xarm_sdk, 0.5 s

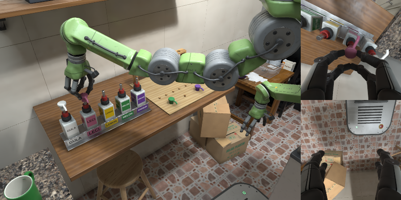R 249 -189 713, 0 0 -100, 0 100 0, 126, tips 18 -74 147, 18 74 147, -18 74 147, -18 -74 147. L 522 640 1116, 16 10 -98, -47 88 2, 23, tips 18 18 145, 18 -20 145, -18 -5 140, -18 4 140. Base. Camera -244 773 1584, 70 -41 -58, -53 -85 -3
right.set_servo_cartesian([249.4, -189.2, 712.7, 179.9, 0.1, -180.0])
right.set_gripper_position(850)
right.move_thumb(18.4, -73.8, 146.7)
right.move_index(18.4, 73.7, 146.7)
right.move_middle(-18.4, 73.7, 146.7)
right.move_ring(-18.4, -73.7, 146.7)
left.set_servo_cartesian([521.8, 640.1, 1115.5, 179.1, 11.1, -152.4])
left.set_gripper_position(153)
left.move_thumb(17.6, 18.5, 145.2)
left.move_index(18.4, -20.3, 145.4)
left.move_middle(-18.4, -4.7, 140.3)
left.move_ring(-18.4, 4.4, 140.4)
base.move(0.0, 0.0, 0.0)

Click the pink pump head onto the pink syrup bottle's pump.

right.set_servo_cartesian([250.8, -187.7, 713.1, 180.0, 0.0, -180.0])
left.set_servo_cartesian([521.6, 639.4, 1110.8, 179.3, 10.8, -152.1])
left.set_gripper_position(52)
left.move_thumb(18.4, -14.4, 126.8)
left.move_index(18.4, 26.4, 115.6)
left.move_middle(-18.4, 24.7, 119.1)
left.move_ring(-18.4, -25.6, 118.8)
base.move(0.1, 0.0, 0.0)
